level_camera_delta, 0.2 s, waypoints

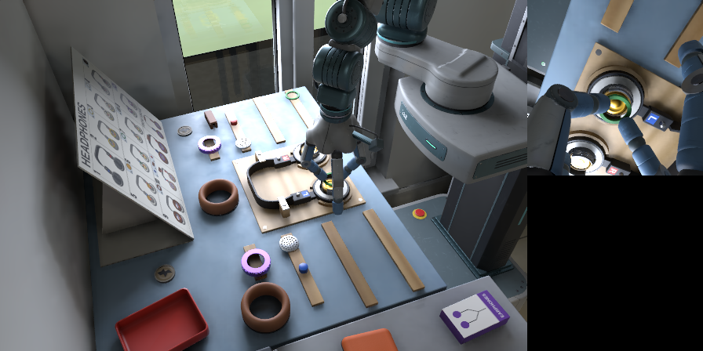R 108 713 725, 0 100 0, -100 0 -2, 20, tips 0 -21 156, 98 0 156, 0 19 155, -98 0 156. Camera 768, -4 70 71, 100 5 0

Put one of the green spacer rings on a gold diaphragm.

R500509499500500500485t500505498i500500500m500491496r500500500
